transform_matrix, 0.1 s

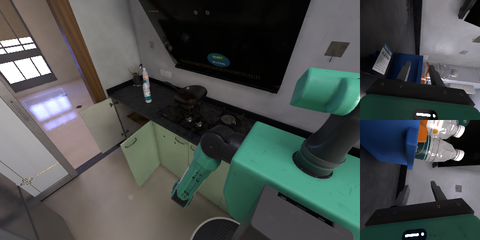R 523 -48 929, 84 54 10, -27 24 93, 58. L 489 261 898, 78 -63 -7, 0 -10 99, 50. Base. Camera -317 104 1687, 59 51 -63, 63 -77 -3
right matrix: -0.478 -0.269 0.836 0.523 0.807 0.242 0.539 -0.048 -0.348 0.932 0.102 0.929; gripper: 0.058
left matrix: 0.631 0.001 0.776 0.489 0.772 -0.103 -0.627 0.261 0.079 0.995 -0.065 0.898; gripper: 0.050
base: 0.000 0.000 0.000

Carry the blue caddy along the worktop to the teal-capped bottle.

right matrix: -0.595 -0.071 0.801 0.491 0.800 0.045 0.598 -0.037 -0.079 0.996 0.030 0.904
left matrix: 0.610 -0.001 0.792 0.474 0.792 -0.003 -0.610 0.255 0.004 1.000 -0.001 0.896
